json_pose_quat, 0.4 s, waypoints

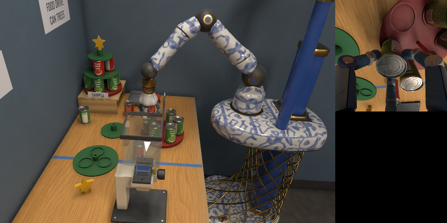R 544 47 99, 1 -1 -100, -78 62 -1, 47, tips 0 -31 146, 28 15 146, -27 16 146. Base. Camera 447 1103 797, 0 -85 -53, -100 -3 5
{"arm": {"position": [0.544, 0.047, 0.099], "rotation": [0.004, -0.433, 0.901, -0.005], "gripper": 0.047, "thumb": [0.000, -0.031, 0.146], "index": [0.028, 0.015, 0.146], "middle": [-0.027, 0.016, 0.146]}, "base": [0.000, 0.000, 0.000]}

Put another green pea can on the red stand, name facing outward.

{"arm": {"position": [0.544, 0.047, 0.091], "gripper": 0.032, "thumb": [0.000, -0.018, 0.142], "index": [0.013, 0.006, 0.139], "middle": [-0.011, 0.006, 0.140]}}
